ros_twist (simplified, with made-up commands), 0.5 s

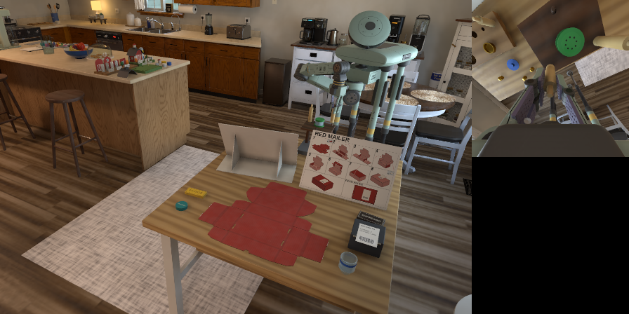R 561 95 274, 0 0 -100, -14 -99 0, 20. Base. Camera 2201 1062 927, -59 -65 -48, -75 66 2

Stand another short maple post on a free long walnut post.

twist: {linear: {x: -0.008, y: 0.001, z: -0.020}, angular: {x: 0.00, y: 0.00, z: 0.00}}
gripper: {position: 0.012}
cmd_vel: {linear: {x: 0.000, y: 0.000}, angular: {z: 0.000}}
